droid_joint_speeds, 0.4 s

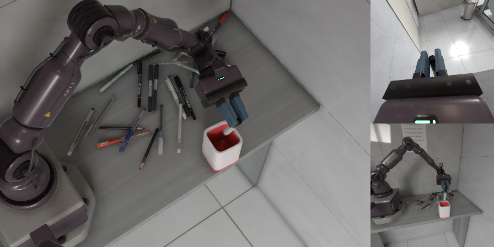R joints -10 45 -10 93 -66 78 -44, 432 -153 249, -11 -95 -31, -99 11 0, 15. Camera 6 -539 1248, 29 38 -88, 82 -57 2

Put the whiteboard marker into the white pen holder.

[-0.03, 0.27, 0.02, -0.06, 0.02, -0.05, 0.21, 0.90]
